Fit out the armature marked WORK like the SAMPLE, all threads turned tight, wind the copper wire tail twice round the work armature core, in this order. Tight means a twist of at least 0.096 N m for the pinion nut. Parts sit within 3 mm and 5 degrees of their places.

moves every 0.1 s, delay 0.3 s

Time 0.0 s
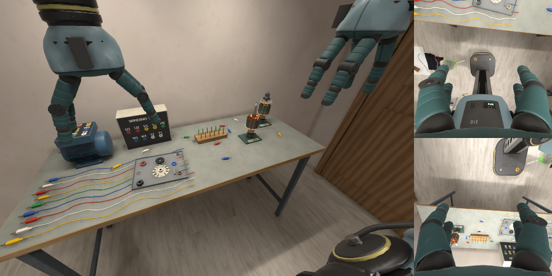C534 R561520321500600500411500455112t519434631i519566631m481566631r481434631e593503262 L460531308500600500589500545112t519566631i519434631m481434631r481566631e436497238 E473535

R499499498 L499500498
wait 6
L500499498
hold
Lt500499500i500501500m500501500r500499500
Lt500488500i500512500m500512500r500488500
L499498499
Lt500489500i500511500m500511500r500489500e497502503
Lt500489500i500511500m500511500r500489500
Lt500489500i500511500m500511500r500489500
Lt500489500i500511500m500511500r500489500
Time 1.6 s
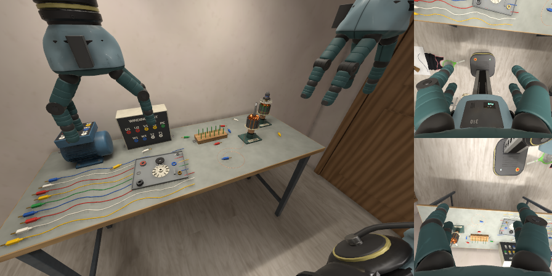C534 R561521321500600500411500455112t519434631i519566631m481566631r481434631e593503262 L460530308500600500589500545093t519554631i519445631m481445631r481555631e435497239 E473535

Lt500489500i500510500m500510500r500489500
L500499498t500489500i500511500m500511500r500489500
Lt500489500i500511500m500511500r500489500
Lt500488500i500511500m500511500r500489500
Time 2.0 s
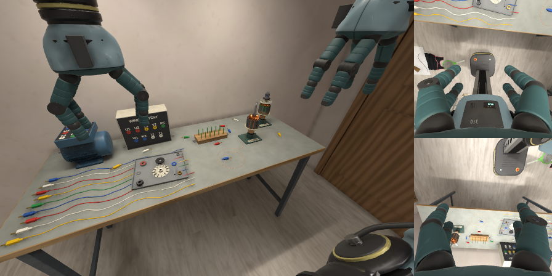C534 R561521320500600500411500455112t519434631i519566631m481566631r481434631e593503262 L460530308500600500589500545068t519541631i519457632m481457632r481543631e435498239 E473535

L499499498t500488500i500512500m500512500r500488500
R500495498e500496501 L499495498t500487500i500512500m500512500r500488500e500496500
R500488498e500489501 L499488498t500489499i500513499m500513499r500487499e500489500
R500479498e499480501 L500479498t500494499i500512499m500512499r500488499e501481501
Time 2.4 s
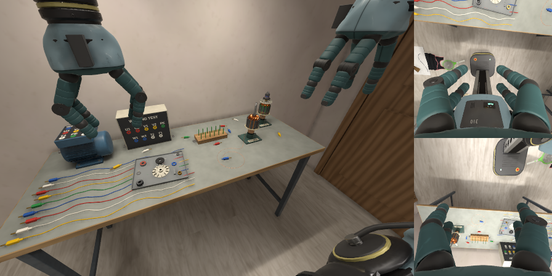C534 R561521321500600500411500455112t519434631i519566631m481566631r481434631e593503262 L460530308500600500589500545041t519526632i519470632m481470632r481530632e435498239 E473535

R499471498e498474501 L500472498t500496500i500506500m500506500r500494500e502477502
R499468498e497472501 L500469498t500499500i500501500m500501500r500499500e502475502
R499469499e498473501 L499470498t500493498i500509497m500509497r500491497e502475502
R499473499e499474501 L499473498t500486494i500521491m500521491r500479491e501475501
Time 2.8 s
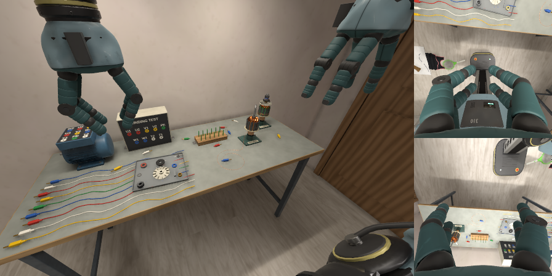C534 R561520320500600500411500454112t519434631i519566631m481566631r481434631e593503262 L460529308500600500589500545017t519516631i519483631m481483631r481517631e435498239 E473535

R500475499e500475500 L499475498t500499499i500503499m500503499r500498499e500475501
R500475498e501475500 L500475498t500506502i500495502m500495502r500505502e500475501
R500474498e501475500 L500474498i500491504e500475501
R499474498e500475501 L500474498t500504502e500475501
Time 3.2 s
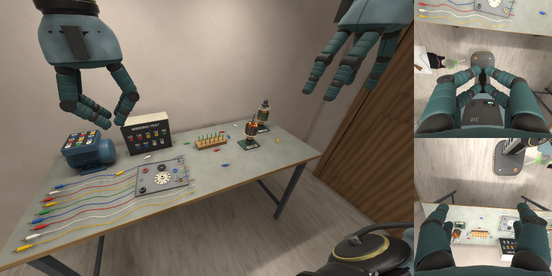C534 R561519321500600500411500454112t519434631i519566631m481566631r481434631e592502262 L460528308500600500589500545000t519507628i519494627m481493627r481507627e436498239 E473535

R499476498e501475500 L499476498e500475500
R499481498e503478499 L499482499m500499501r500501501e498475499
L499490499e498483499
hold
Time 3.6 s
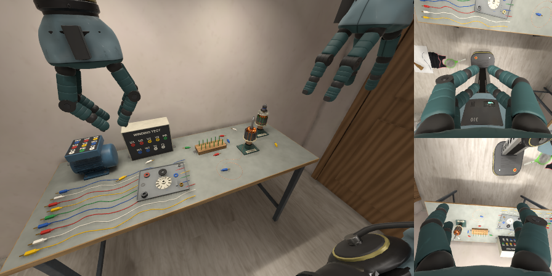C534 R561519321500600500411500455112t519434631i519566631m481566631r481434631e592502262 L460528308500600500589500545014t519515631i519485631m481486630r481514630e435498239 E473535

hold
hold
hold
hold
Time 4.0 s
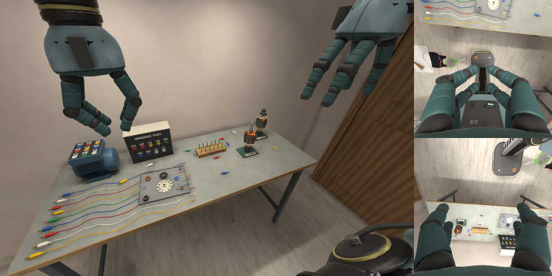C534 R561521321500600500411500455112t519434631i519566631m481566631r481434631e593503262 L460530308500600500589500545014t519515631i519485631m481485631r481515631e435498239 E473535

B501499499
B504496497
L500499498 B509491494
B515485490
B520480486
B525475483
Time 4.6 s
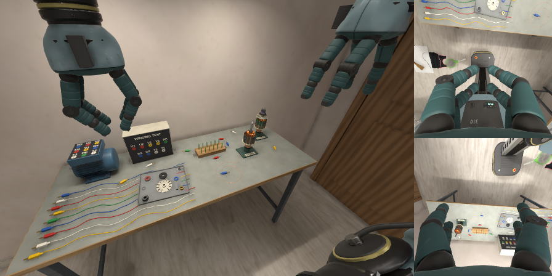C534 R561521321500600500411500455112t519434631i519566631m481566631r481434631e594503264 L460530308500600500589500545014t519515631i519485631m481485631r481515631e436498241 E473535

B529471480
B533467477
B537463474
B540459471
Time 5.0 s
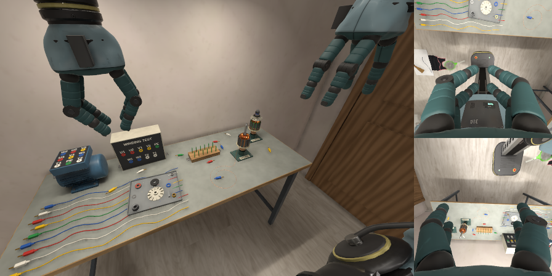C534 R561521321500600500411500455112t519434631i519566631m481566631r481434631e594503263 L460530308500600500589500545014t519515631i519485631m481485631r481515631e435498240 E473535

B543455469
B546453468
B548451467
B549450465
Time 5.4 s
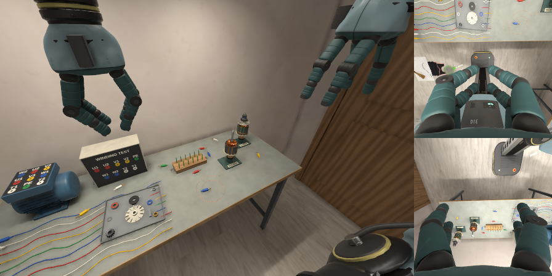C534 R561521321500600500411500455112t519434631i519566631m481566631r481434631e594503263 L460530308500600500589500545014t519515631i519485631m481485631r481515631e436498240 E473535

B549448464
B550448464
B550448465
B549449465
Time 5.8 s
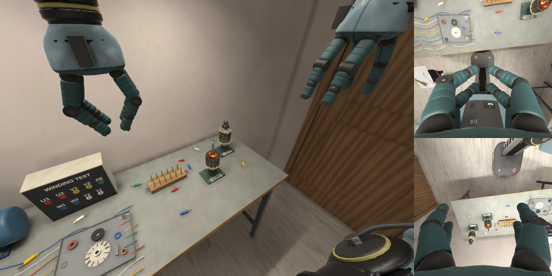C534 R561521321500600500411500455112t519434631i519566631m481566631r481434631e593503262 L460530308500600500589500545014t519515631i519485631m481485631r481515631e435498239 E473535

B548450466
B547452467
B544455468
B541458470
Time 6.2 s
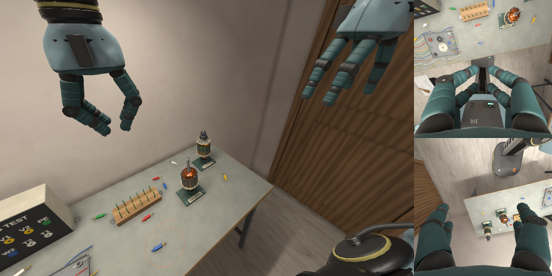C535 R561521320500600500411500455112t519434631i519566631m481566631r481434631e595503264 L460530308500600500589500545014t519515631i519485631m481485631r481515631e436498243 E473535

B538461473
B535464476
B531468478
B527473481
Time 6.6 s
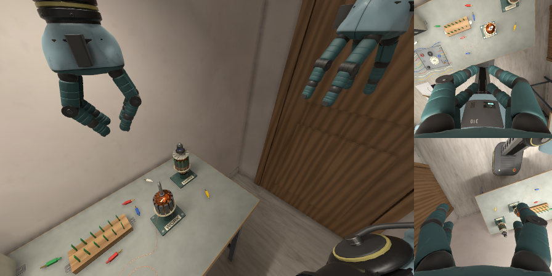C535 R561521320500600500411500455112t519434631i519566631m481566631r481434631e595503263 L460530307500600500589500545014t519515631i519485631m481485631r481515631e436497241 E473535

B523478484
B518483488
B512488492
B506493495
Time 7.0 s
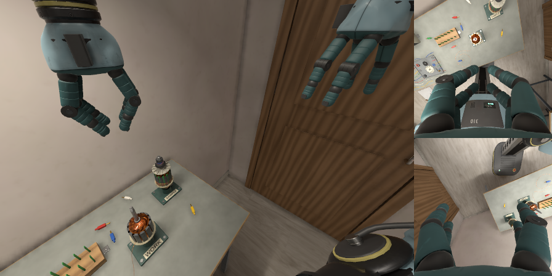C535 R561521320499600500411499455112t519434631i519566631m481566631r481434631e593503261 L460530307500600500589500545014t519515631i519485631m481485631r481515631e434497237 E473535

hold
hold
hold
hold
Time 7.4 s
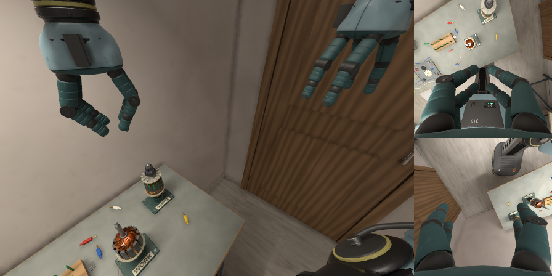C535 R561521320500600500411500455112t519434631i519566631m481566631r481434631e593503260 L459530307500600500589500545014t519515631i519485631m481485631r481515631e434497237 E473535

hold
hold
hold
hold
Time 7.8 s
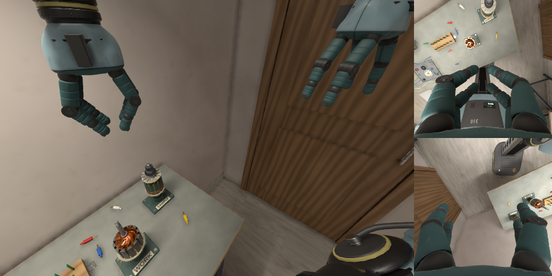C534 R561521321500600500411500455112t519434631i519566631m481566631r481434631e593503262 L460530308500600500589500545014t519515631i519485631m481485631r481515631e435498239 E473535

hold
hold
hold
hold
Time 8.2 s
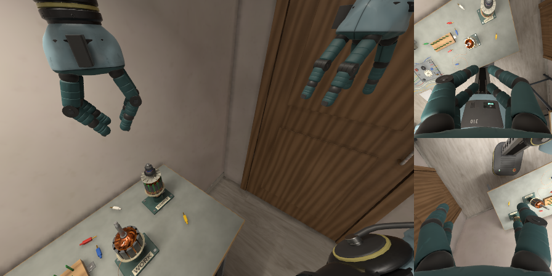C534 R561521320500600500411500455112t519434631i519566631m481566631r481434631e593503262 L460530308500600500589500545014t519515631i519485631m481485631r481515631e435498239 E473535

E504501
E522506
E551514
E585524
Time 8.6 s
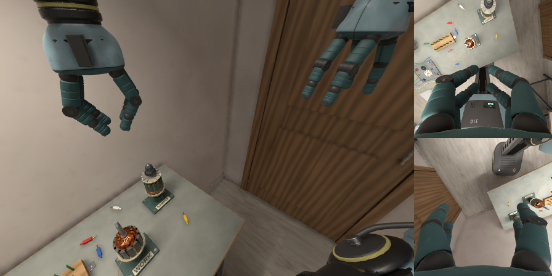C534 R561521321500600500411500455112t519434631i519566631m481566631r481434631e593503262 L460530308500600500589500545014t519515631i519485631m481485631r481515631e435498239 E473535

E615533
E637539
E648542
E648541
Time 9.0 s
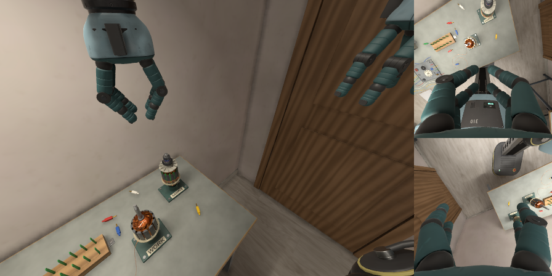C537 R576520309500600500404500471112t519434631i519566631m481566631r481434631e598502246 L474529314500600500596500529014t519515631i519485631m481485631r481515631e438497250 E483537

E635538
E611531
E578522
hold
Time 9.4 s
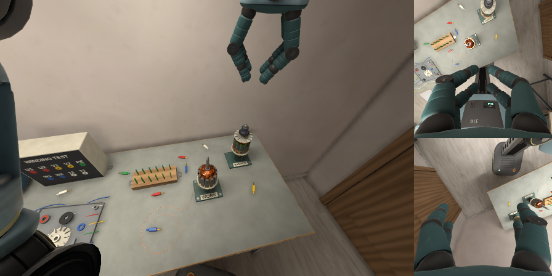C548 R610516245500600500407500538112t519434631i519566631m481566631r481434631e587498182 L534525313500600500593500462014t519515631i519485631m481485631r481515631e466493287 E522548

hold
hold
hold
hold
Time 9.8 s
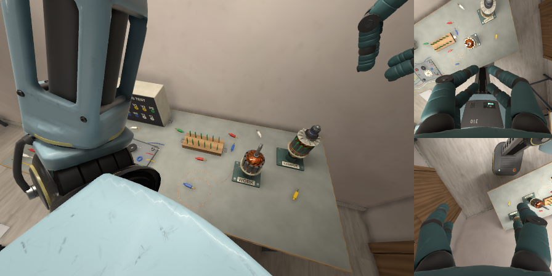C554 R609514209500600500425500566112t519434631i519566631m481566631r481434631e566496158 L560523299500600500575500434014t519515631i519485631m481485631r481515631e486491296 E541554

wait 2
L494505503500502500500
L488512507500504500500e487500514
L479523514501507499500e475500526
L470533521501510499500e465503534
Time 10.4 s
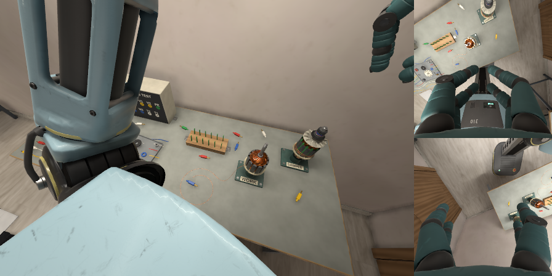C554 R609514208500600500426500567112t519434631i519566631m481566631r481434631e565496157 L560523298500600500574500433014t519515631i519485631m481485631r481515631e487491297 E542554

L462544528501514498500e457510544
L456552532501516498500
L453556534501517498500
L452558534501518499500e451530543
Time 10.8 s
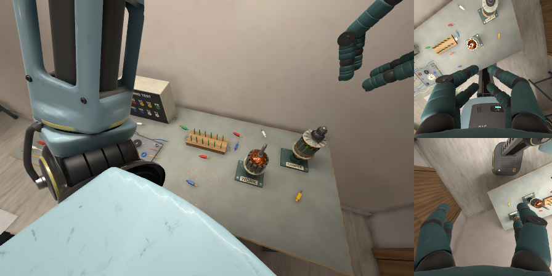C554 R609514208500600501426499567112t519434631i519566631m481566631r481434631e565496157 L553532304501600501568500426014t519515631i519485631m481485631r481515631e475492308 E542554

L452558533501518499500e452536540
L452558533501518499500e452539534
L453558533501518499500e452543528
L452558534501518499500e452551524
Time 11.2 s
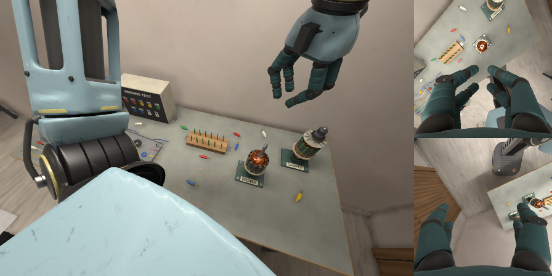C554 R609514208500600500426499567112t519434631i519566631m481566631r481434631e566496157 L537553316504600501551499414014t519515631i519485631m481485631r481515631e457501324 E542554

L452558534501518499500e451560520
L453558534501517499500e451564513
L453558534501517499500e452562503
L453558534501517499500e455560494
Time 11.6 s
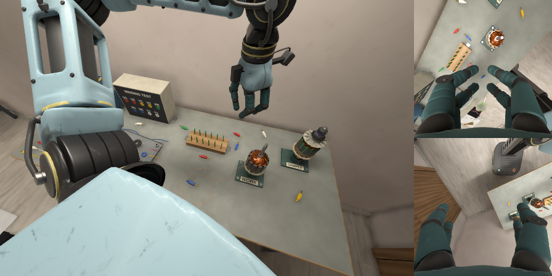C554 R609514208500600501426499567112t519434631i519566631m481566631r481434631e566496157 L521573328506600501530499405014t519515631i519485631m481485631r481515631e439519333 E542554

L452558535501518499500
L452558535501518499500
L452558535501517499500
L453558534501517499500
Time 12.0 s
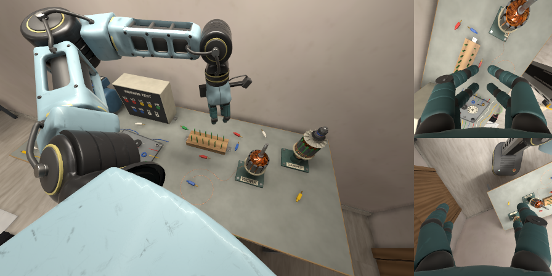C554 R609514208500600500426500567112t519434631i519566631m481566631r481434631e566496157 L505595340509600500508499400014t519515631i519485631m481485631r481515631e422541332 E542554

L455558533501516499500
L458556531501515499500
L465549526501513499500
L473541520500510500500
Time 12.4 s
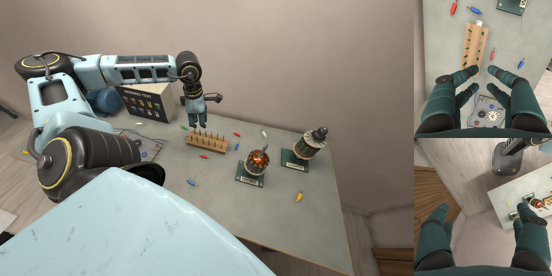C554 R609514208500600500426500567112t519434631i519566631m481566631r481434631e566496157 L491613351511599498489499401014t519515631i519485631m481485631r481515631e413550326 E542554

L484529512
L492518506
L497509502501501500500
hold
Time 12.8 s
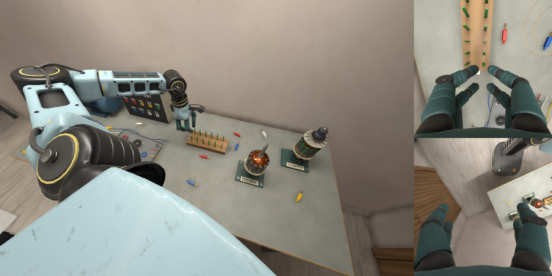C554 R609514208500600500426500567112t519434631i519566631m481566631r481434631e566496157 L478631360512599496473499404014t519515631i519485631m481485631r481515631e410553323 E542554

L499500499501500500500
hold
hold
L501511495
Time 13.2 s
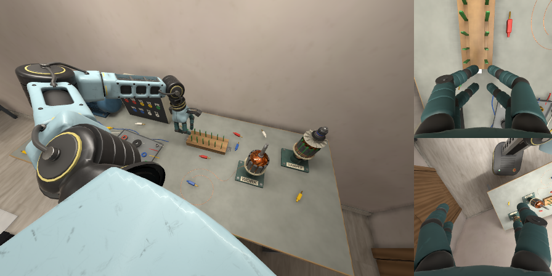C554 R609514208500600500426500567112t519434631i519566631m481566631r481434631e566496157 L476636362512599496470500405014t519515631i519485631m481485631r481515631e411553324 E542554

L501521492
L501523492
L500517495t500495500i500505500m500506500r500495500
L500510498
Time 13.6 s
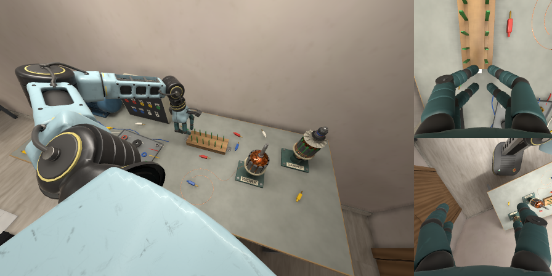C554 R609514208500600500426500567112t519434631i519566631m481566631r481434631e566496157 L476638361512599496471500404014t519515631i519485631m481485631r481515631e412553324 E542554

L500505499t500495500i500505500m500506500r500494500
Lt500495500i500505500m500506500r500494500
Lt500499500i500501500m500506500r500494500
Lt500498499i500503499m500502499r500498499
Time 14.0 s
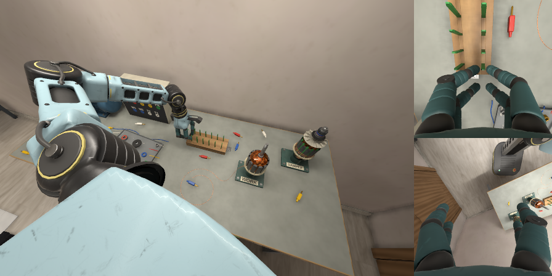C554 R609514208500600500426500567112t519434631i519566631m481566631r481434631e566496157 L476644360512599496471500404006t519511631i519489631m481489631r481511631e414553326 E542554

Lt500495498i500508497m500506497r500494497
Lt500492496i500513494m500510494r500490494
hold
Lt500492497i500513494m500510495r500490495
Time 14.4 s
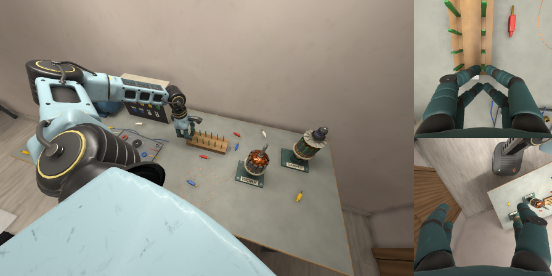C554 R609514208500600500426500567112t519434631i519566631m481566631r481434631e566496157 L476645360512599496471500404004t519510631i519489632m481493631r481507631e414553326 E542554

hold
hold
hold
L499499498
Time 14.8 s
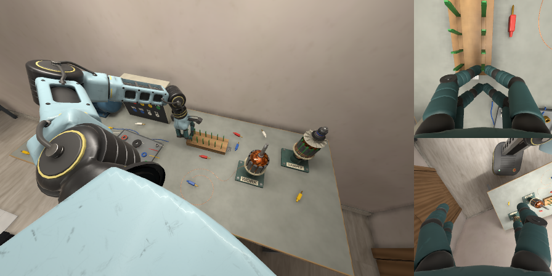C554 R609514208500600500426500567112t519434631i519566631m481566631r481434631e566496157 L476645360512599496471500404002t519509631i519491631m481494630r481506630e414553326 E542554

hold
hold
hold
L500496499
L500492499
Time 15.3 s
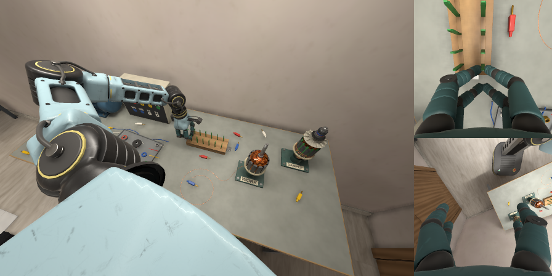C554 R609514208500600500426500567112t519434631i519566631m481566631r481434631e566496157 L476645360512599496471500404002t519509631i519491631m481494630r481506630e413553326 E542554

L501484497500499500500
L503476494500497500500
L510468485500491500500
L518464475500485500500
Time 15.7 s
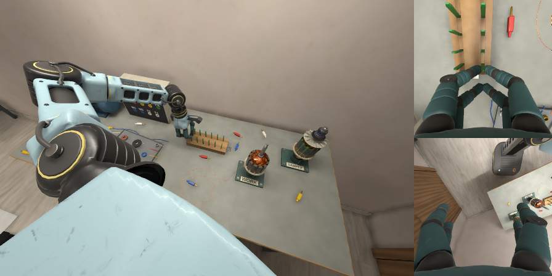C554 R609514208500600500426500567112t519434631i519566631m481566631r481434631e566496157 L476642359512599496471500404002t519509631i519491631m481494630r481506630e412553325 E542554

L528465462500476499500
L537467452500470499500
L545469447499464499500
L552470446499462499500
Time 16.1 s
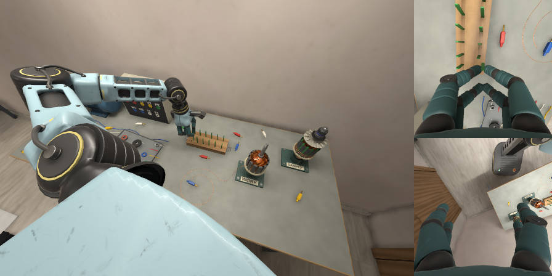C554 R609514208500600500426500567112t519434631i519566631m481566631r481434631e566496157 L482631352512599499487501401002t519509631i519491631m481494630r481506630e409554321 E542554

L557471449499461498500
L560472451499461498500
L562472453499461498500
L564472454500461498500
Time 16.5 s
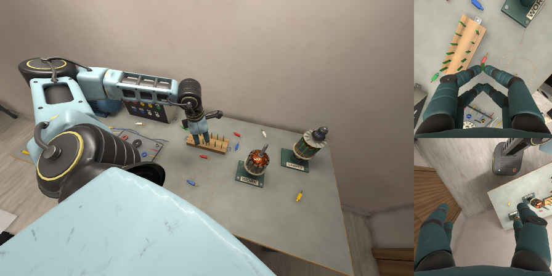C554 R609514208500600500426500567112t519434631i519566631m481566631r481434631e566496157 L500620334513599505532501405002t519509631i519491631m481494630r481506630e418549330 E542554

L565472454500460498500
L564473454500461498500
L558478458500465498500
L549486464500470498500
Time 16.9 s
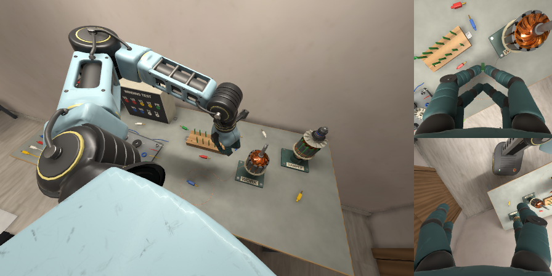C554 R609514208500600500426500567112t519434631i519566631m481566631r481434631e566496157 L522610319510599511572500431002t519509631i519491631m481494630r481506630e447540341 E542554

L536497473500477498500
L524505482500484499500
L512510491
L504510497
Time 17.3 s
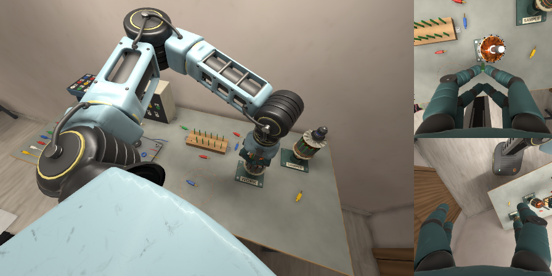C554 R609514208500600500426500567112t519434631i519566631m481566631r481434631e565496157 L538604307507599515592500461002t519509631i519491631m481494630r481506630e469535341 E542554

L500507499
L499503500500500499500
hold
hold
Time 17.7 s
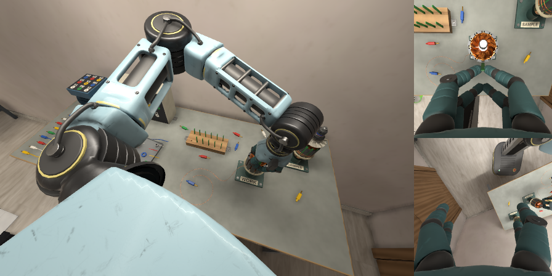C554 R609514208500600500426500567112t519434631i519566631m481566631r481434631e565496157 L543607304505599516596500470002t519509631i519491631m481494630r481506630e480536339 E542554

hold
hold
hold
L498500500
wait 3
L499500501
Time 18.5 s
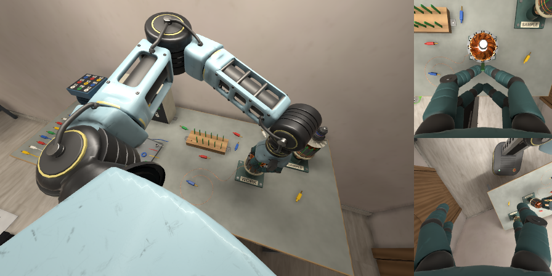C554 R609514208500600500426500567112t519434631i519566631m481566631r481434631e566496157 L543608304506599516596499470002t519509631i519491631m481494630r481506630e479537339 E542554

L499502502
L498505502
L498506501
L498506501
L499506500
L499506500
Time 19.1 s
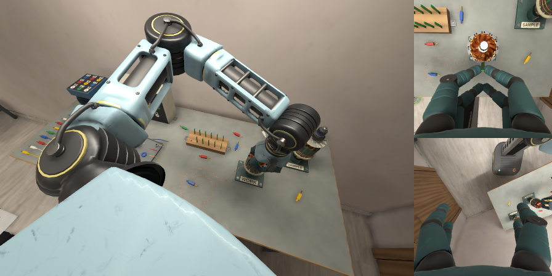C554 R609514208500600500426500567112t519434631i519566631m481566631r481434631e566496157 L543609305506599516596499471002t519509631i519491631m481494630r481506630e479537339 E542554

L499506500
L499506500
L499506500
L499506500
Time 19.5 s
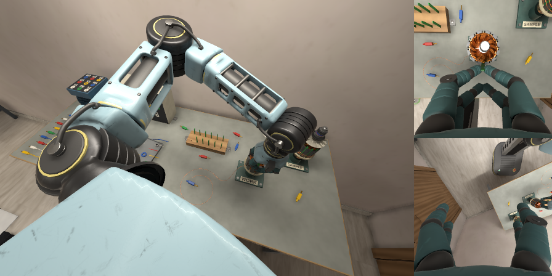C554 R609514208500600500426500567112t519434631i519566631m481566631r481434631e566496157 L543611305506599516596499470002t519509631i519491631m481494630r481506630e480538339 E542554

L499507500
L499507499
L499506499
L499506500
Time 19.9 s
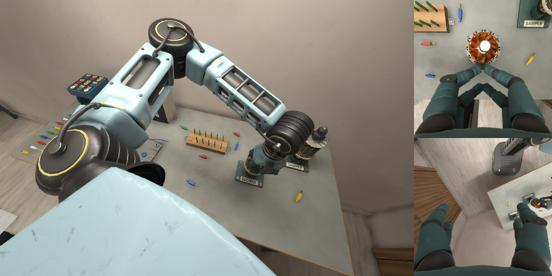C554 R609514208500600500426500567112t519434631i519566631m481566631r481434631e566496157 L543614305506599516596499470002t519509631i519491631m481494630r481506630e480540339 E542554

L499506500
L499506500
L498506500
L498506500
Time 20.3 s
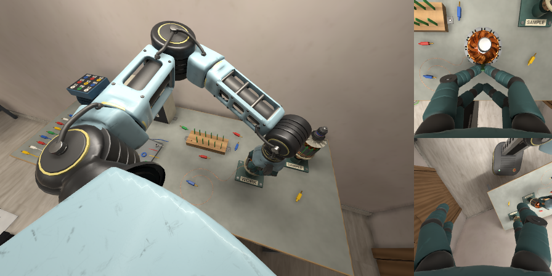C554 R609514208500600500426500567112t519434631i519566631m481566631r481434631e566496157 L543616305506599516596499470002t519509631i519491631m481494630r481506630e480540339 E542554

L498506500
L499505500
hold
hold
